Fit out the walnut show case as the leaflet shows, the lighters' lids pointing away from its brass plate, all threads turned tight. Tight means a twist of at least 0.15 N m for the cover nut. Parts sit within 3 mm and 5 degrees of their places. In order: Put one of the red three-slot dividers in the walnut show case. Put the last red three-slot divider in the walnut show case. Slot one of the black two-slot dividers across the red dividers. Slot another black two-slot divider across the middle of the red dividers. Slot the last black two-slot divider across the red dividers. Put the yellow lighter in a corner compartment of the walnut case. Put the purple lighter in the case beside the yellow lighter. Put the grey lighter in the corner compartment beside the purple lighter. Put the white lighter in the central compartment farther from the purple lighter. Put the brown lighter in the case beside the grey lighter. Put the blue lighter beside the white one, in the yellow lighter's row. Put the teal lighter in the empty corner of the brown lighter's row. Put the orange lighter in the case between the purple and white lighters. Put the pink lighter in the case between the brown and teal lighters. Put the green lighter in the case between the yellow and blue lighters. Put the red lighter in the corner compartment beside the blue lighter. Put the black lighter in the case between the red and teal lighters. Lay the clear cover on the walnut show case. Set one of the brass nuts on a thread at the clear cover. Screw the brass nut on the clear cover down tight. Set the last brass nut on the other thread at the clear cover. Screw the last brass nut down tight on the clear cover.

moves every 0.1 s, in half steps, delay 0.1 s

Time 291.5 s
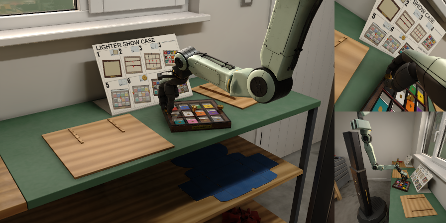C523 R502644592499600500473500596016t519539648i530574649m507574649r487552567e572585499

R498500502500560500500
R498500500500562498500
R498500502500568498500
R498500502498574498500t503514496
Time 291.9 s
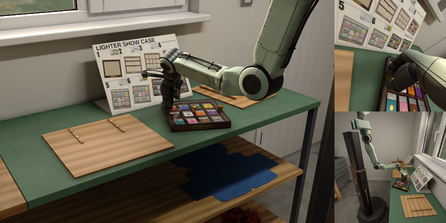C523 R502644592499600501525499597016t518539648i530573649m507574649r487552567e563583504

R498500502498578498500
R498500502498580500500
R498500502498582500500
R498500502498582498500
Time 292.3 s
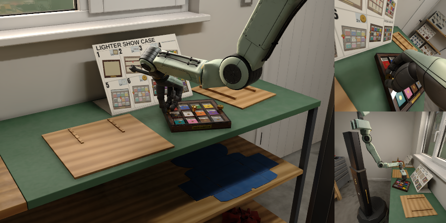C523 R502644592499600501571500571016t518539648i530573649m507574649r487552567e548576514

R498500502498578498500
R498500502496572498500t504515495m500495498
R500500502496562500500
R500500502496550500500
